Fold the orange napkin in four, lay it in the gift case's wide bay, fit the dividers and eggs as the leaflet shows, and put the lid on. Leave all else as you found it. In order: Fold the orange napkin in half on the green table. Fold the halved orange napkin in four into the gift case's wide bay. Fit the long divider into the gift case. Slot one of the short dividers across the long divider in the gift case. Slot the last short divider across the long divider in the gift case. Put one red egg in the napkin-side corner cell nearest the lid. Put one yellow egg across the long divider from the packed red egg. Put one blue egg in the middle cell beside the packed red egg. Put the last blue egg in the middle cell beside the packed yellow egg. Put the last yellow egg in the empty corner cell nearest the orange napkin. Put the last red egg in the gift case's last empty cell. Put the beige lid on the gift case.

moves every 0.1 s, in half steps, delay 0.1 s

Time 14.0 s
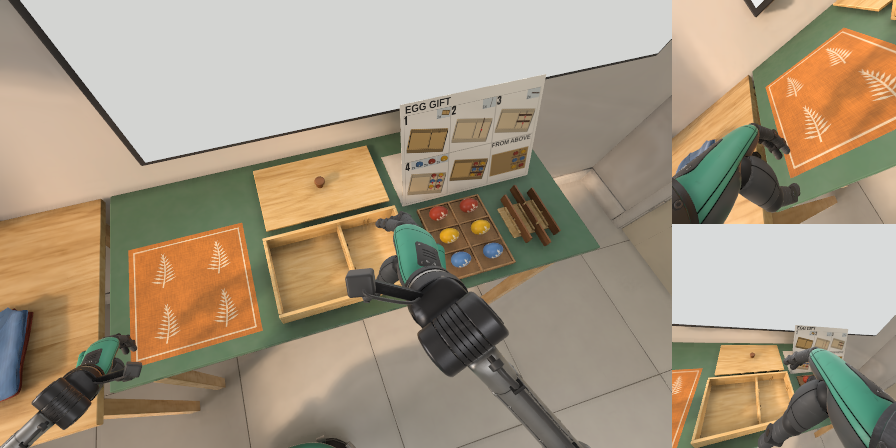C563 R518627300466592518529492595096t515488623i523606624m506606625r490540566l479539559e579625212 L385713272504599490538490408044t515482624i524424625m506423625r490460567l479461559e345651182

R542516500490518512500
R540520499490518512500e506514487
R538522499488520513500e501526496 Le500494500
R534526500488518513500e499530502
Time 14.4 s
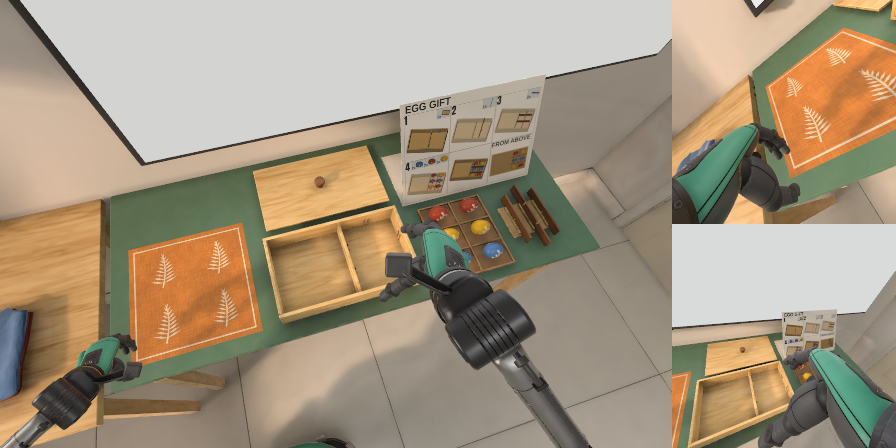C563 R527631300461590517542502591096t515488623i523606624m506606625r490540566l479539559e581628209 L385713272504599490538490408044t515482624i524424625m506423625r490460567l479461559e345651182

R529528500485520516500e498536506 Le498500499
R525538501482520520500e495540509
R516536503482520520500e492536514
R501542504484510512500e492532514
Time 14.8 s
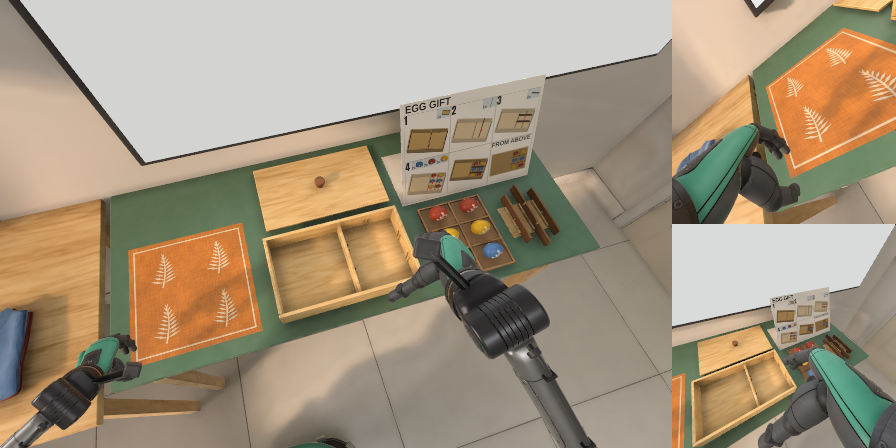C563 R532638300451587512554518582096t515488623i523606624m506606625r490540566l479539559e580636210 L385713272504599490538489408044t515482624i524424625m506423625r490460567l479461559e345651182

R481554509491498503500e489534516
R462574514492488498500e482546526
R447572517495482494500e479544529
R433568515496478493500e476540532
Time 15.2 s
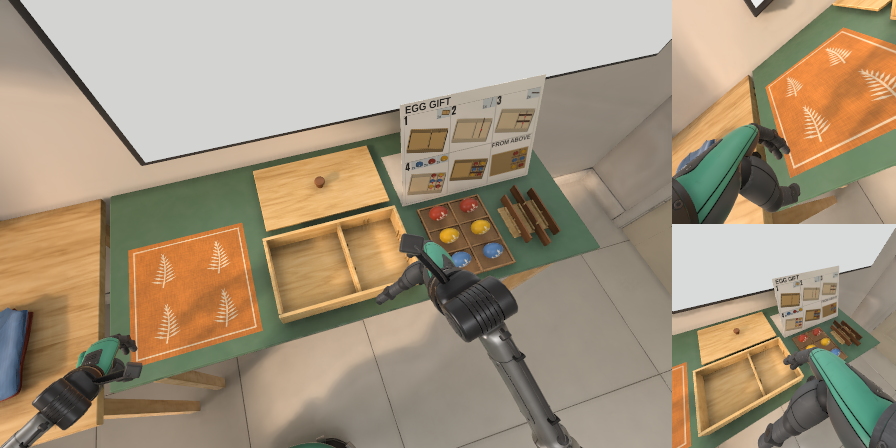C563 R527649302451587505550523584096t515488623i523606624m506606625r490540566l479539559e578642213 L385713271504599490538490408044t515482624i524424625m506423625r490460567l479461559e345651182

R422562510496474493500e470536539
R414554508498472491500e467532540
R407548505501470490500e465524542
R403540502503470489500e465518542
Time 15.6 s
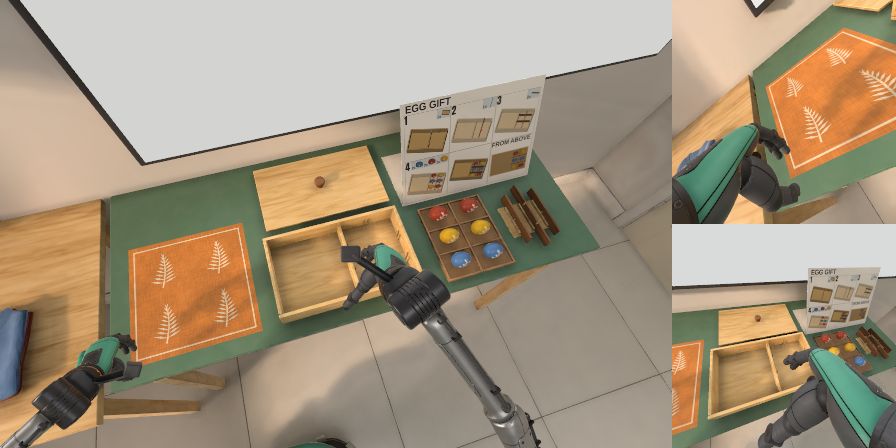C563 R510663303457590494534523591096t515488623i523606624m506606625r490540566l479539559e571650221 L385713272504599490538490408044t515482624i524424625m506423625r490460567l479461559e345651182

R402532498506470487500e465510542
R404526494507470485500e465504542
R409520491508470486500e463498541
R414516489509470484500e464494537
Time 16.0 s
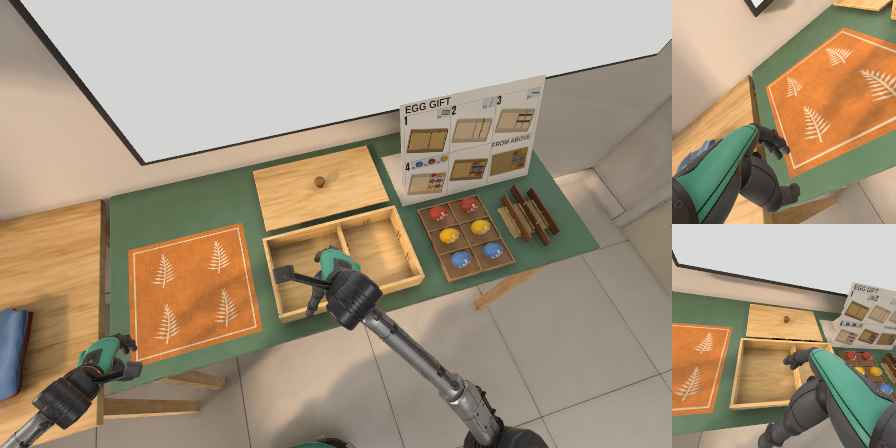C563 R487670302470595489512515598096t515488623i523606624m506606625r490540566l479539559e561652233 L385713272504599490538490408044t515482624i524424625m506423625r490460567l479461559e345651182

R420514487509472484500e464492535
R427510485511474484500e467488532
R436510485511476484500e471486529
R443506487511476484500e471484527
